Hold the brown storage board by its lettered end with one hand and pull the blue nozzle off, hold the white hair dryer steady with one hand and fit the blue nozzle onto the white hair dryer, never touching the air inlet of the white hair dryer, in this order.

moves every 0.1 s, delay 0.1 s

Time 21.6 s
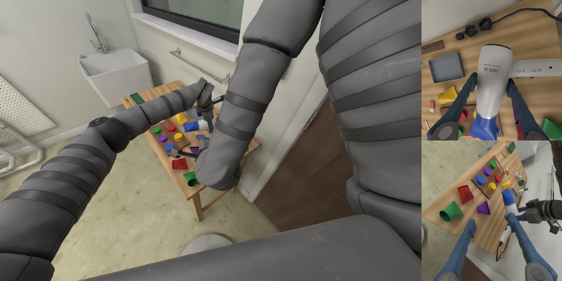C549 R489608330477566571506428569080e534492310 L500631389515594532521528406069e432570309

L518508522510521491500
L518517521510521491500
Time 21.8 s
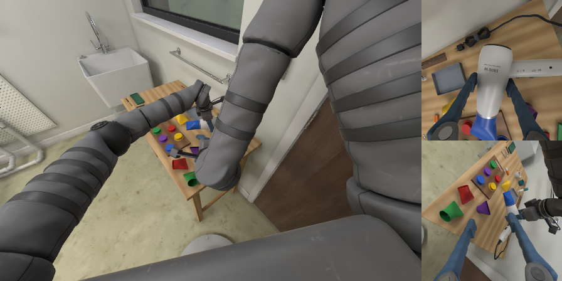C549 R489608330477566571506428569080e535492310 L503632393523591534511532406069e432572308

L517529521509521490500
L516540518508519491500
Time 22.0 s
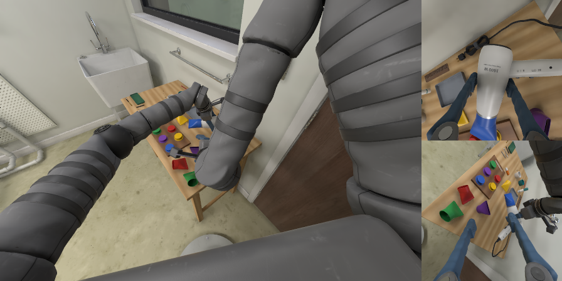C549 R489608330477566571506428569080e534492310 L506635396531588535501537407069e434576307

L514546515507516492500
L509542510506511495500
